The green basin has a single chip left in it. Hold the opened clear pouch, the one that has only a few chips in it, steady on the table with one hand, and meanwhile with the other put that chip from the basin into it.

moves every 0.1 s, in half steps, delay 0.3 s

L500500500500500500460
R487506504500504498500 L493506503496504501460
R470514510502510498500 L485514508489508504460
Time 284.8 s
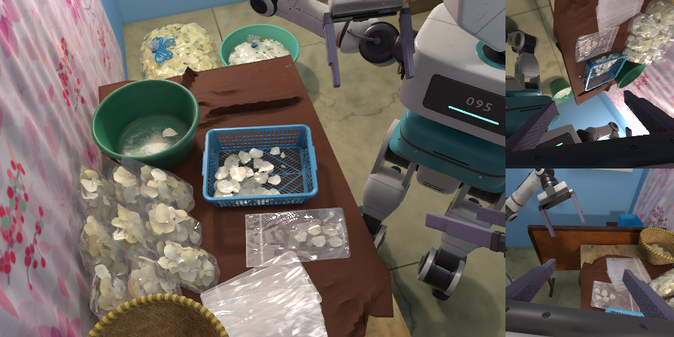C554 R548649407508556418400505493128e500660500 L578672347448557563415456469128e670681318

R447524516505518497500 L474524512483514506500
R428532524507526495500 L467534517476518509500
R417538526509528495500 L461540520474520510471
R413540527511530494500 L459540520472522512500
R419536526509528493500e495550469 L461536518474520510500
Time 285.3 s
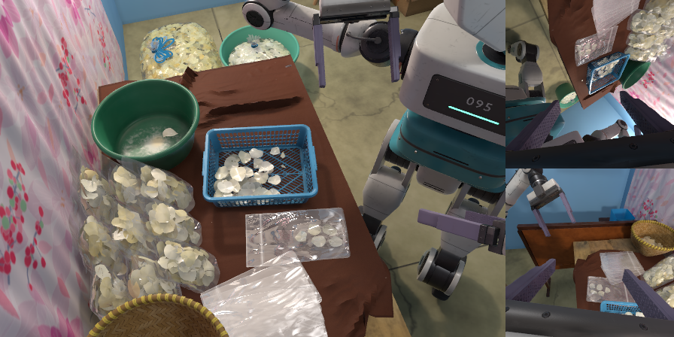C554 R538653411499558419400508506128e495669492 L573677350451563560415449484092e665681318

R432530524507524497500e505540493 L467530515478516509500
R440528523507522497500e514534516 L472528512481516507500
R440528521509522497500e521528535 L472528512479516507500
R438528521509522497500e526524544 L470528514478514509500
R438528521507522497500e528524543 L470528514480514509500
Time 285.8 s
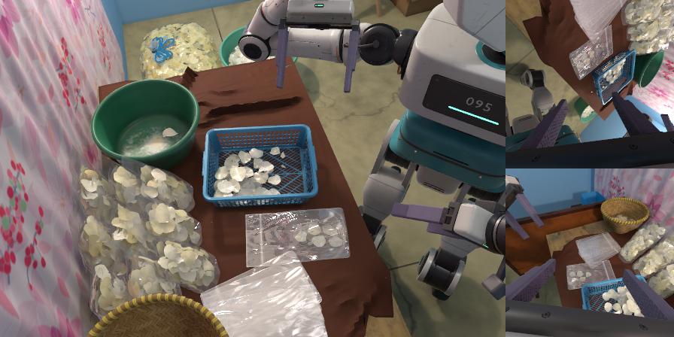C554 R518663418484564425405512530128e493684486 L563687354455571554420441512084e654682319

R432530524507524495500e530526543 L467532515478518509500
R421536529509528495500e532524541 L461536516474520510500
R417538530509530495500e530524533 L459538518472522510500
R419538530509530495500e528518530 L459538518472522512500
R419540530509530495500e531510537 L457538518472522512500
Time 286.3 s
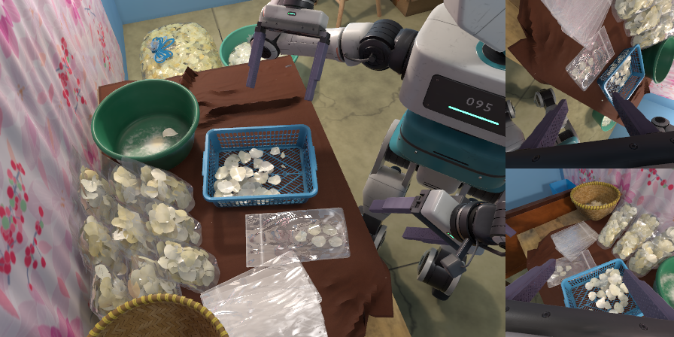C554 R499671424472570434415513551128e501691497 L553696359457578545429440538084e646682321

R417540530509530495500e532500541 L457538518472522512500
R417538530507530495500e530490541 L457536518472520512500
R419538530507530495500e522490530 L457538518472520512500
R418538532507530495500 L457538518472522510500
R417538530509530495500 L457536518472522510500
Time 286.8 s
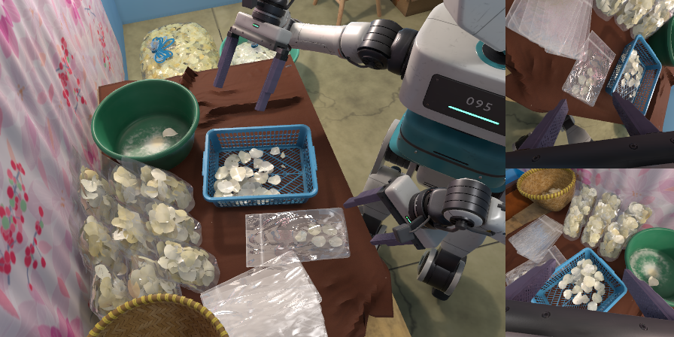C554 R476682433459577450433512573128e510693507 L542706364457584532447447567084e636682324

R419540530509530493500 L457536518472520512500
R419538530507530495500 L457536518472520512500
R419538530507530495500 L455536518472522512500
R421538529509530495500 L455536518472522512500
R421540529509530495500 L457536518472522510500
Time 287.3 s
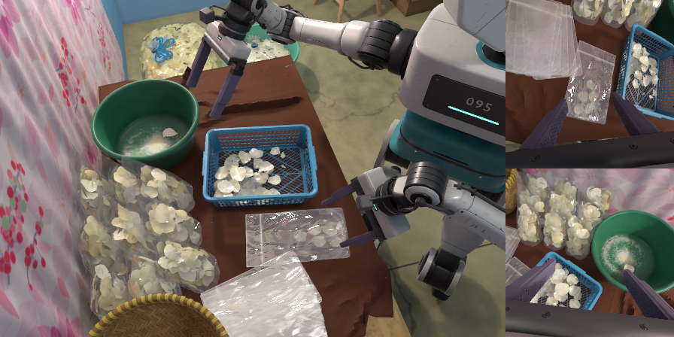C554 R453692442453583469457509590128e510690509 L530717369453587518468464588084e627682329

R421538529507530495500e483468491 L457534518472522510500
R421538531507530495500 L455534520472522512500
R423538529507528495500 L457534518474520512500
R436530523507524497500 L465528515478518509500
R455522516504518499500 L474518510485512508500
